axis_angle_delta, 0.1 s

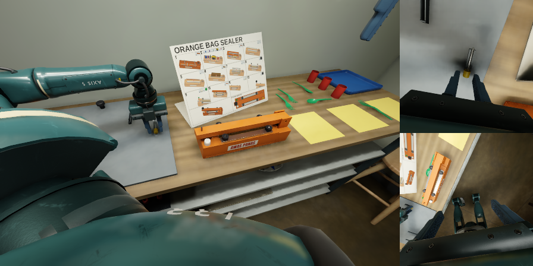R 411 -65 384, 0 0 -100, 0 -100 0, 110. L 333 409 39, 0 0 -100, 76 -65 0, 30. Base. Head 34 46. Camera 96 46 430, 57 39 -72, 57 -82 0

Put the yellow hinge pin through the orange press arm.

left position: 0.0 0.0 -0.9; rotation: 0.04 -0.99 -0.16 0.1
base: 0.0 0.0 0.0
